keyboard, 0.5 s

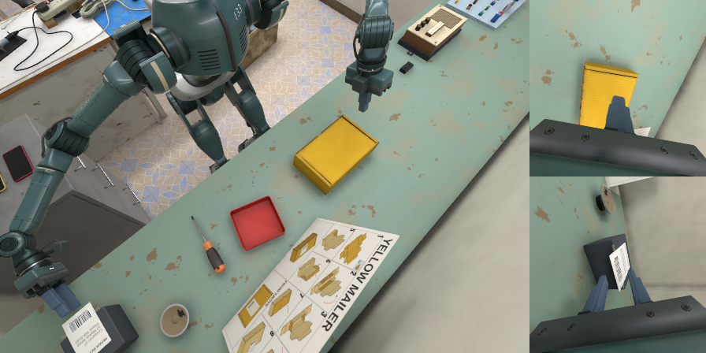R -504 690 -58, 64 31 -70, 21 -95 -22, 36. L 282 582 476, 18 96 -21, 64 -27 -72, 0. Base. Camera 1576, -1 92 40, 100 2 0

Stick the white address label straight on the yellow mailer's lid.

R> d9 f3 s10
